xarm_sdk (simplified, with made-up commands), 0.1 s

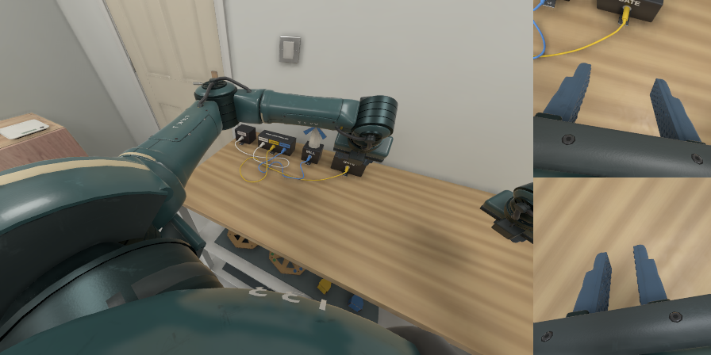R 634 -239 116, 52 -32 -80, -53 -85 -1, 24. L 568 129 196, 60 13 -79, 21 -98 0, 60. Base. Head 40 42. Camera 93 54 493, 57 48 -67, 64 -77 0
right.set_servo_cartesian([634.0, -239.4, 116.0, -179.6, -37.3, -32.2])
right.set_gripper_position(183)
left.set_servo_cartesian([567.7, 129.1, 196.2, 180.0, -38.1, 12.1])
left.set_gripper_position(462)
base.move(0.0, 0.0, 0.0)
head.move(40.1, 42.2)

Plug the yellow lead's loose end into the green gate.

finish()
